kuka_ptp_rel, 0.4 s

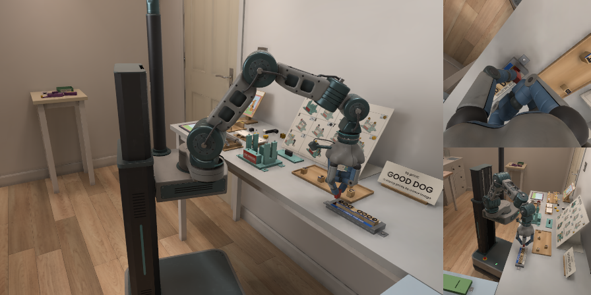R joints 92 -68 26 91 0 63 -39, 440 -336 69, 0 0 -100, 96 27 0, 9, tips 0 -14 157, -23 0 94, 0 14 158, 17 0 122. Torso joints 498. Base. Camera -178 -1048 528, 28 89 -36, 96 -29 2

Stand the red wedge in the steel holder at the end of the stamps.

PTP_REL {A1 -0.08, A2 -0.10, A3 0.32, A4 0.30, A5 0.51, A6 -0.55, A7 -0.25}
GRIP(0.0)
